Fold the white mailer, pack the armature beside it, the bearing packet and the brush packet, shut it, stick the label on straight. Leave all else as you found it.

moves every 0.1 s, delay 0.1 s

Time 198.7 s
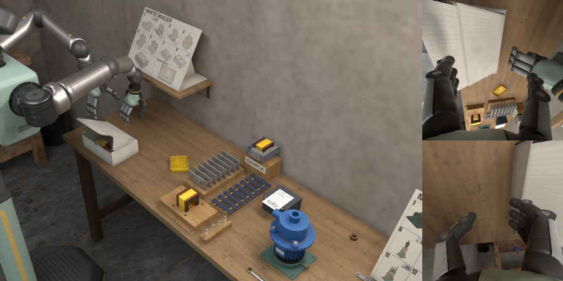C535 R405808733487599499433491427061t500460645i523538646m500538647r477538647e397707662 L380777705521597513566476572126t500575645i523426647m500426647r477426647e311682739

R499500497
L499499499
hold
hold
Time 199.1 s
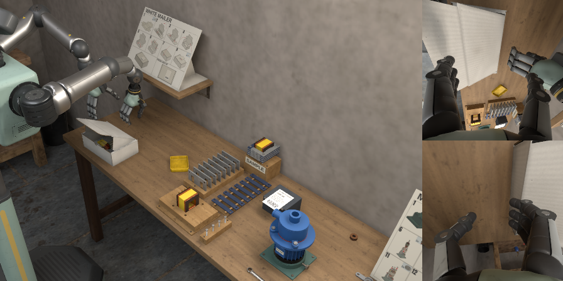C535 R405808732488599499432491427061t500460645i523538646m500538647r477538647e397707662 L380777705521597513565476572126t500575645i523426647m500426647r477426647e311682739

R498506497e497512503 L494508493
R497514496500499500500e495519503 L489517487499500501500
R496521494e495520502 L487524484498499502500
R496522494e496518501 L488527485498499502500
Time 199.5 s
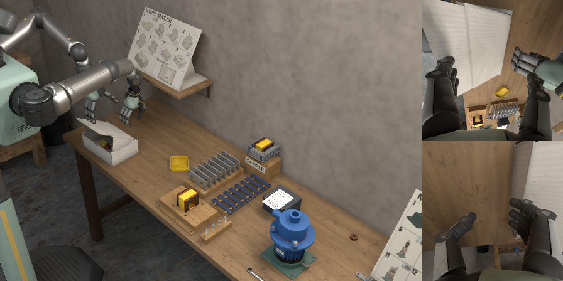C535 R404813732487599499433491426061t500460645i523538646m500538647r477538647e397710662 L377782702520597512565478572126t500575645i523426647m500426647r477426647e312684739

R496520494e496515501 L489529487497500503500
R496517494e497513500 L490531488495501504500
R496512495e497511500 L491531490495500504500i500500499m500500499
R496509495 L492532492495500505500
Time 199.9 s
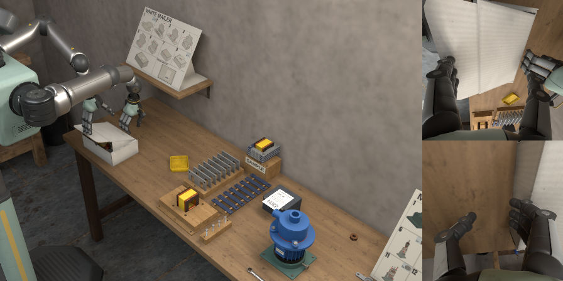C535 R403821730487599499433491426061t500460645i523538646m500538647r477538647e397716662 L373795697515599506566485573126t500575645i523426647m500426647r477426647e315692739

L493532493494500505500
R498502497 L494533494494500505500
L495531494498500502500
L494527494503500497500i500499499
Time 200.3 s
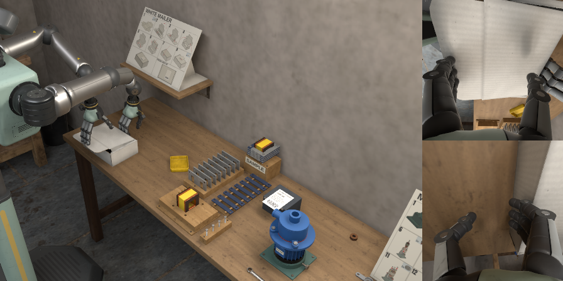C535 R402823730487599499433491426060t500460645i523537646m500538647r477538647e397717662 L370810694508600498567496574126t500575645i523427646m500426646r477426647e316703740

L493523493509500492500
L494518493513500488500i500498500
L494515494515500486500
R500499498 L495515496516500485500m500500501e521512482
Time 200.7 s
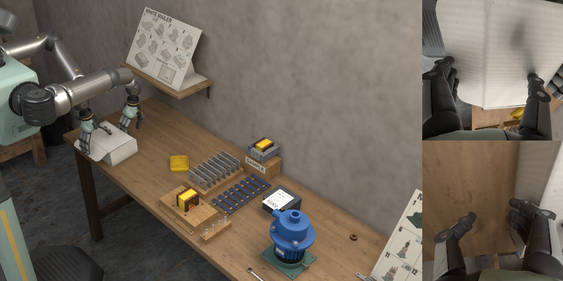C535 R402823729487599499433491426060t500460645i523538646m500538647r477538647e397718662 L368819692520597512565478573126t500577644i523425646m500426646r477426647e320710738

L497514498516499486500
L500510500515499487500i500502500
L503501502511500490500i500503501m500503501r500503501
Ri500501500 L504494504507500493500
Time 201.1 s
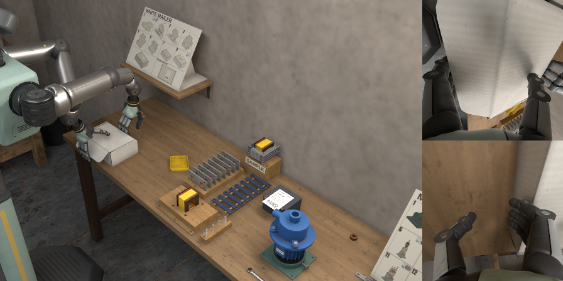C535 R403823729487599499433491426060t500460645i523537646m500537647r477538647e397718662 L367824691537587532558452566126t500576645i523424646m500423646r477424646e330716728

Ri500502500r500501500 L504488504m500505501r500504501
Rm500503500 L504484504i500504502m500505502r500505502
Ri500504500m500504500r500503500 L504481504m500506502r500506502
Rr500504500 L504479504500499500500i500505502m500506502e501475501
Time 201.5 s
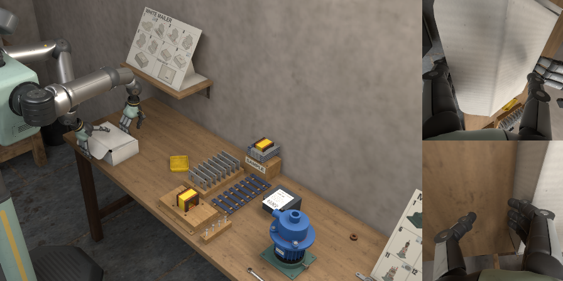C535 R403823730487599499433491426058t500460645i523535646m500535647r477536647e396718662 L368819692540585535556447564126t500576645i523423645m500424645r477424645e332715726

Ri500505500m500505500 L505477505i500506502m500506502r500506502e502468499
Ri500506500r500505500 L506476505m500505502r500505502e498471501
Rm500506500 L508477508i500505502m500504502r500505502
Ri500506500r500505500 L510480511m500503502r500504502
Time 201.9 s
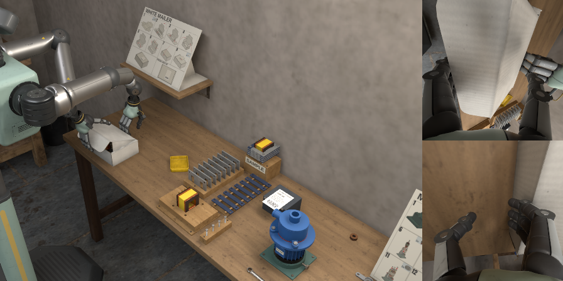C535 R403823729487599499433491426059t500460645i523536646m500536646r477537646e396718662 L370810694540585535556448564126t500576645i523427646m500427646r477427646e332704726

Rm500506500 L513484514501500499500i500503502m500503502
L515488516502500499500m500502502
Ri500505500 L515491516502500498500i500501501r500502501
L512494513502500498500r500501501
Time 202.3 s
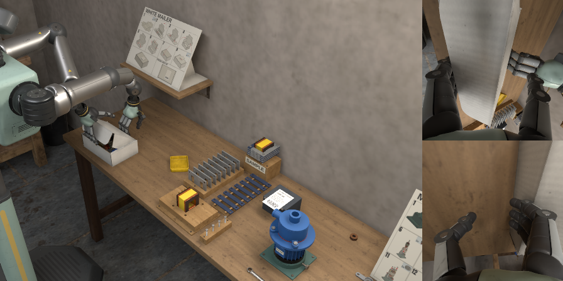C535 R403823730487599499433491426061t500460645i523539646m500539647r477539646e397718662 L376804700541584536556446563126t500576645i523428648m500427648r477428647e329698729

L507497508m500502501r500500501
Ri500503501 L503498503
Ri500502501 Li500500499m500502500
Rm500502501r500501501 Lr500501500
